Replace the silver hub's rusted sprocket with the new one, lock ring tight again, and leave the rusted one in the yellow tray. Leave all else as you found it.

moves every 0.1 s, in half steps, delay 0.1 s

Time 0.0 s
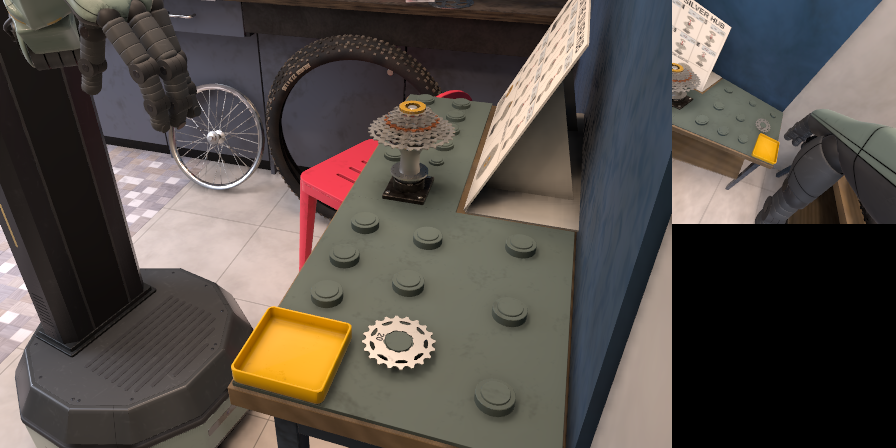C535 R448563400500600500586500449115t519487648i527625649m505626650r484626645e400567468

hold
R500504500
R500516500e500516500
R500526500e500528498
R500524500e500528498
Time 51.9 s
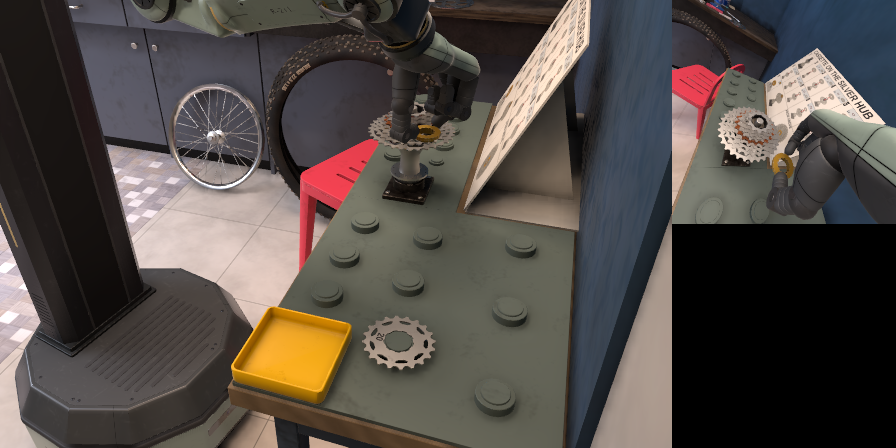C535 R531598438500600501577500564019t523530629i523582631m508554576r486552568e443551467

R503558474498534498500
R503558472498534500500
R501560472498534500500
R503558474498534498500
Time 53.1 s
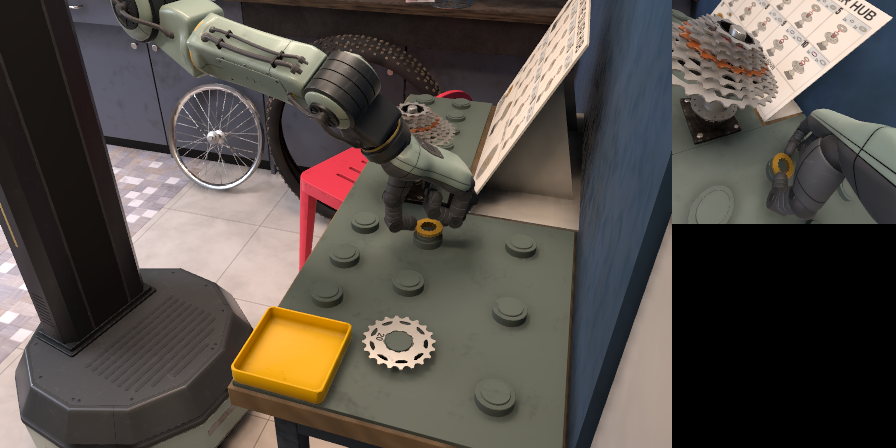C535 R532629427501600500598499519019t523530629i523582631m508554576r486552568e437558470

hold
Rt500508498i501492497
Rt499500500i500499500
Rt500499500i500501500
hold
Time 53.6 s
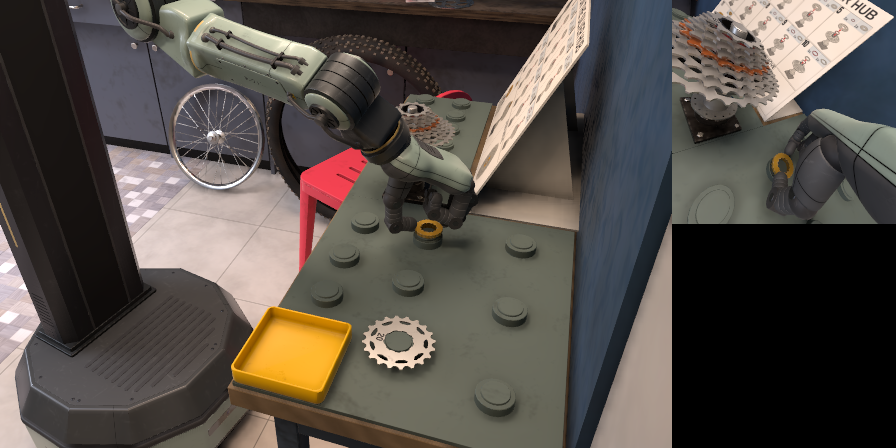C535 R532629427501600500598499519019t523529629i523582631m508554576r486552568e437558470

Rt500498500i500502500
Rt500498500i500502500
Rt499495500i499506500m500499504r500499503
Rt499494501i499507499m500499508r500499506
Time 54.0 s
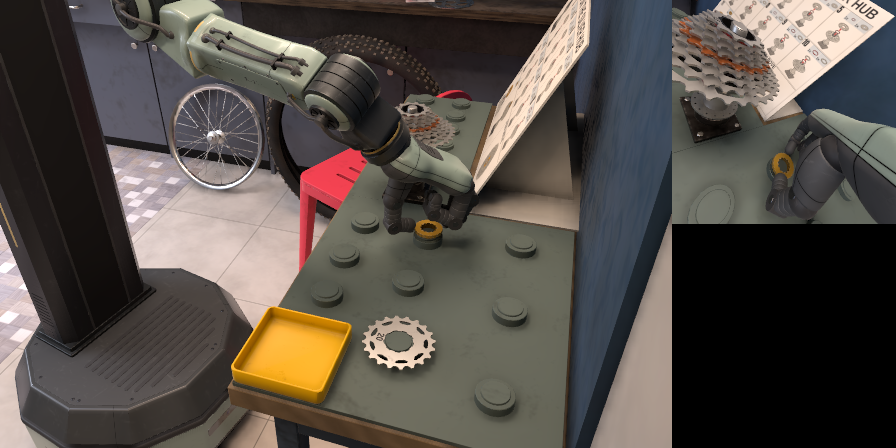C535 R532629427501600500598499519022t523527629i523584631m508554576r486552568e437558470

Rt499496500m500498509r500499506
Rm500500507r500499506
Rt500500499m500500506r500498505
Rr500498505
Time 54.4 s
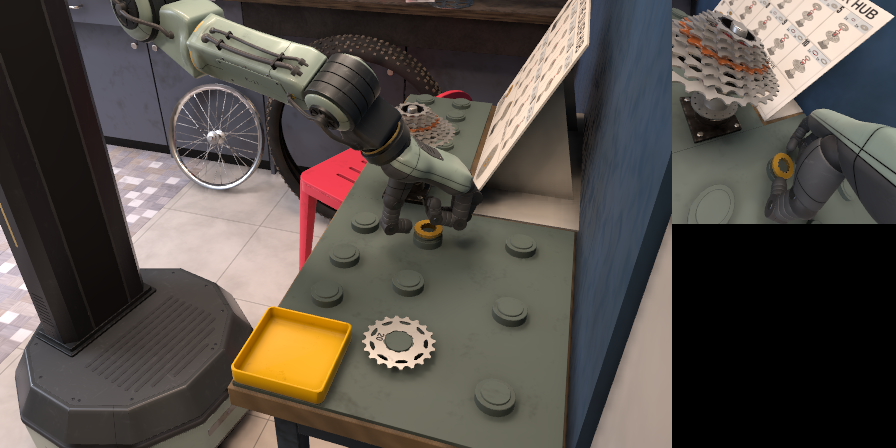C535 R532629427501600500598499519030t522522629i522590630m508552586r486550575e437558470

R500490500
R500476500
R500464504500506500500
R500458512500516500500
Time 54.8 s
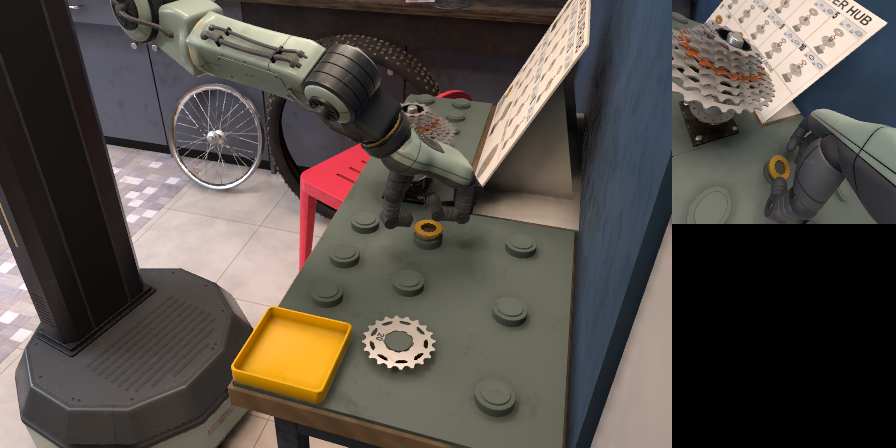C535 R532624427501600500599499517030t522523629i522590630m508552589r486548579e436559471

R497454518500524500500
R497452522500530500500
R497452524500534500500
R497450522500536500500
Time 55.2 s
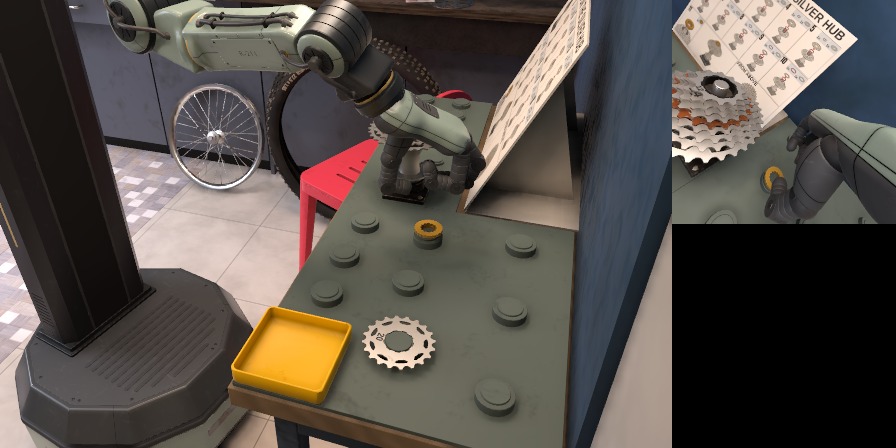C535 R531614431501600499600499498030t522523629i522590630m508552589r486548579e432564476

R499450522502536500500
R499452524502534500500
R499452524500534500500
R497452524500534502500
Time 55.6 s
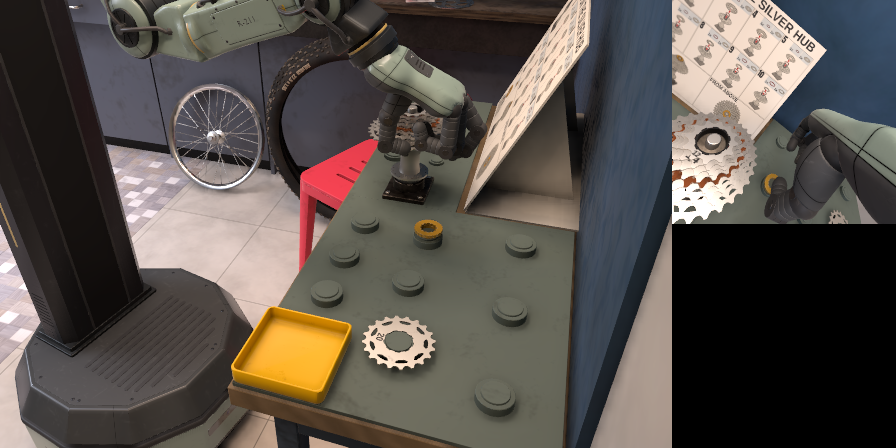C535 R531603436502600500596498471030t522523629i522590630m508552589r486548579e429569484

R497454524500534502500
R499460524500536500500
R499468528500536500500
R497474532500534502500
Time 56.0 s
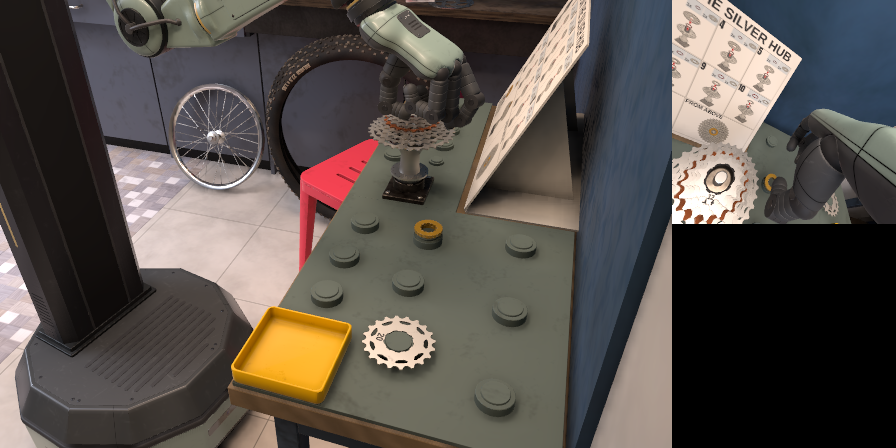C535 R530594441503600499584497445030t522523629i522590630m508552589r486548579e430570489

R497482540500534502500
R496490548500534502500
R496500552500534502500
R496506554500534502500
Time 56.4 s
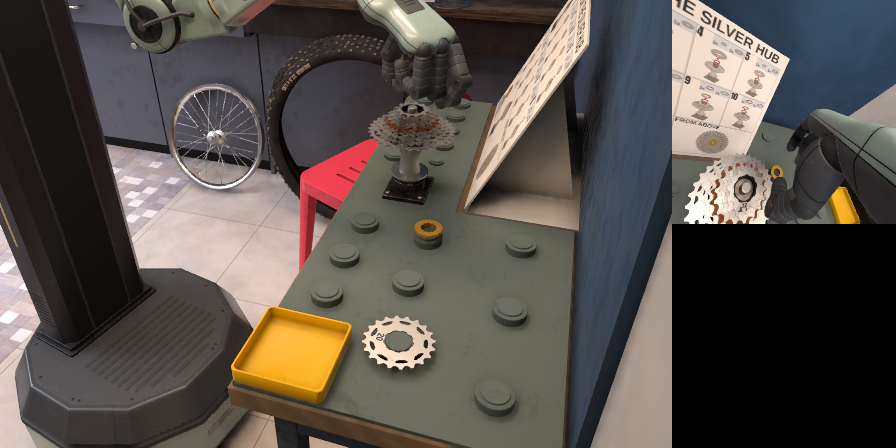C535 R529590452502600499563498423030t522523629i522590630m508552589r486548579e432571497

R496510552498532502500
R497514546498530502500
R497522532500522502500
R499530516
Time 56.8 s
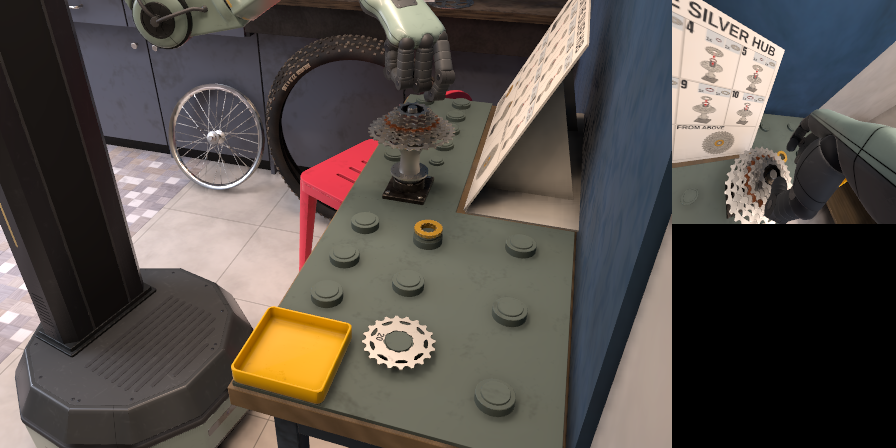C535 R528592461502600497546497411030t522523629i522590630m508552589r486548579e432571502

R500532506
R498526502
R500516500
hold
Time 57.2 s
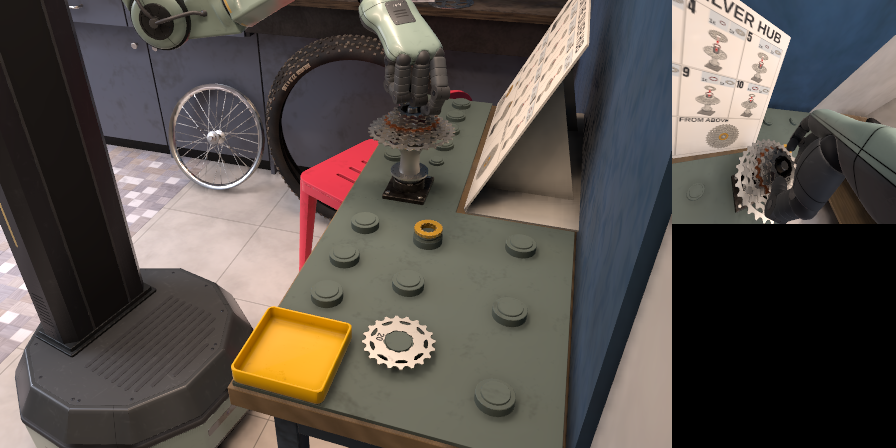C535 R528599462501600498544497410030t522523629i522590630m508552589r486548579e431572504

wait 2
Rt500503500i500496500
Rt500505500i500495500
hold
Rt500504500i500495500
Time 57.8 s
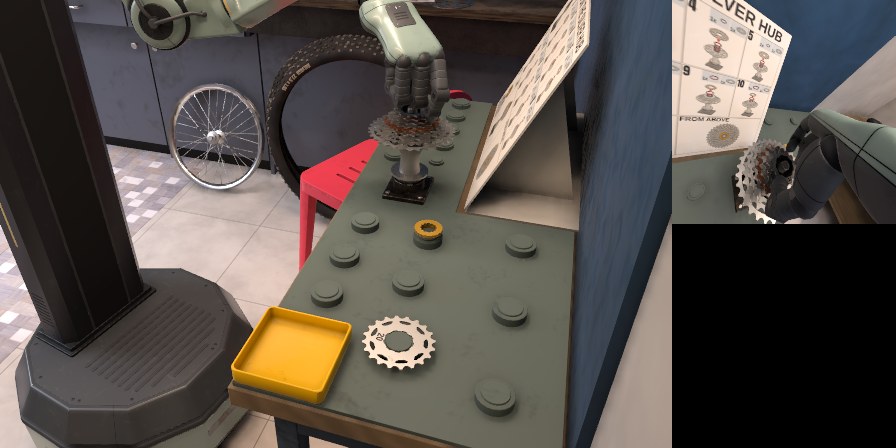C535 R528599462501600498544497410026t522525629i522587630m508552589r486548579e431572504

Rt500501499i500498499
Rt501504498i501495498m500500497r500500498
Rt501507498i501493498m500500496r500500496
hold
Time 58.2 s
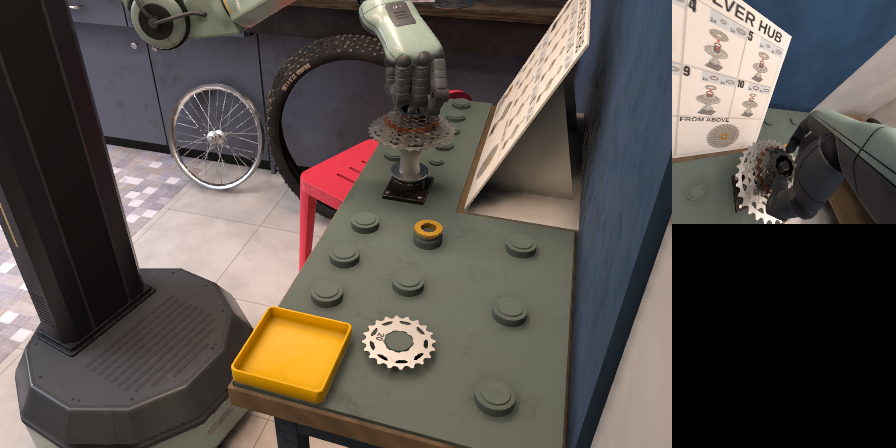C535 R528599462501600498544497410022t522526628i523583629m508552588r486549578e431572504

Rt501508498i501495499m500500496r500500496
Rt501509498i501496499m500500496r500500497
R502500496m500500496r500500497
Rt501509498i500497500m500500496r500501497
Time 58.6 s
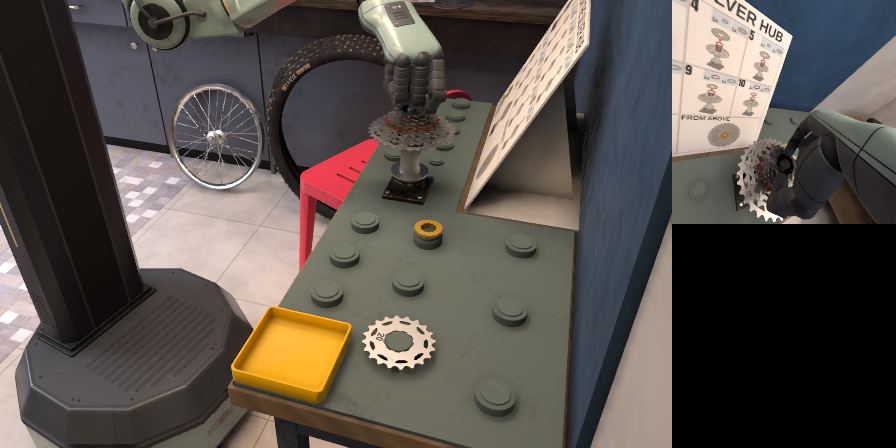C535 R528599463501600498544498410017t522528628i524577628m508552583r486549574e431572504

Rt500503500i499505503m500500507r500500507
R502502498r500500507
Ri499505502
Rm500501503r500500502
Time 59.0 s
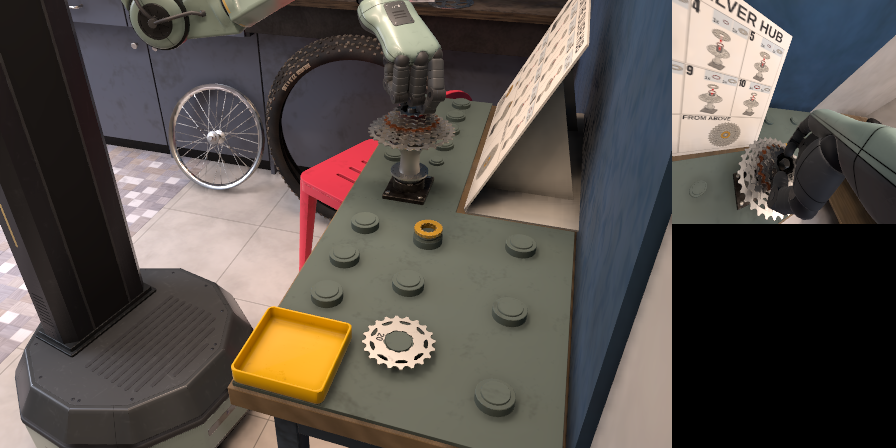C535 R527599463501600497544497410016t522531630i523579630m508552587r486548578e430572504

hold
Rt500502498i499502501m500500501
hold
Rt500503498
hold
Ri499502501
Rt500503498i499503501
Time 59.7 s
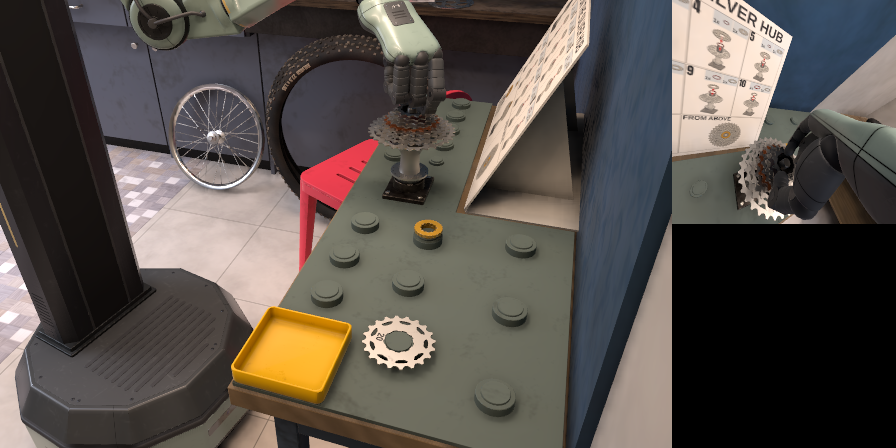C535 R528599463501600497544497410016t522531629i523580630m508552590r486548580e430573504

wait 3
R500502498t501503498
Ri500502502
Rt501503498
hold
R502502498t500501498i499504501
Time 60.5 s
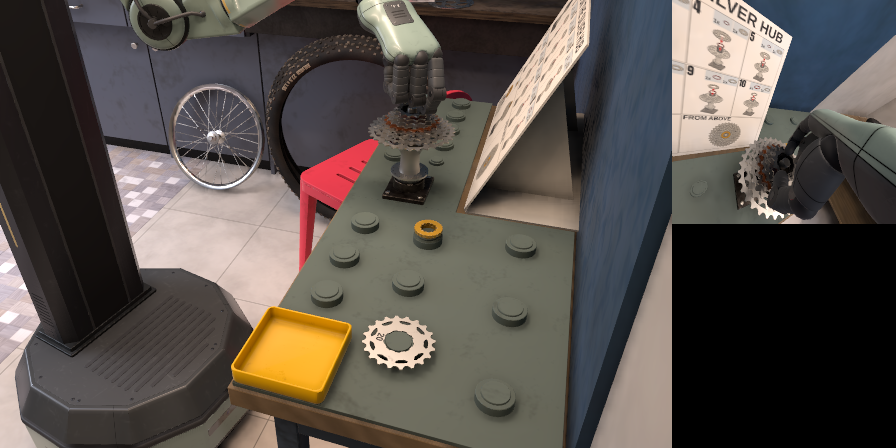C535 R527599464501600497544497410017t523531628i523582631m508552590r486548580e430573505

Rt499496500i498508501
Rt499491500i498512500
Rt499491501i498511500
Ri499508500
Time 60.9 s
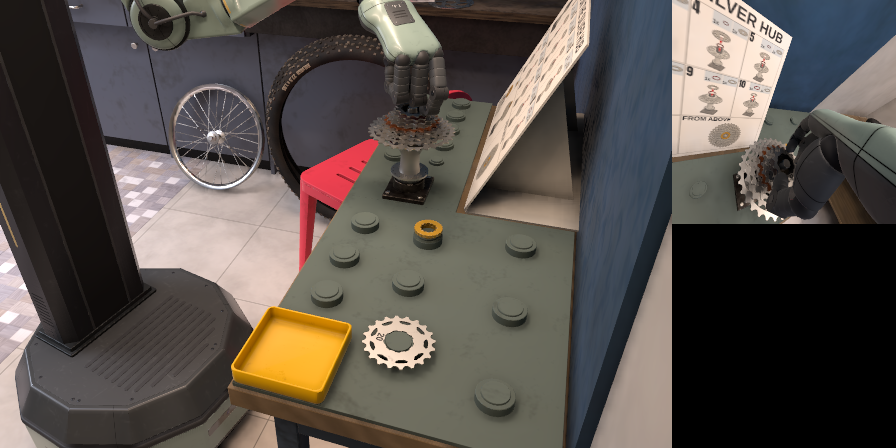C535 R528599463501600497544497410026t522526628i522591631m508552590r486548580e430572504

Rt500498501i500499500
Ri501496500
R500494498
R500488496
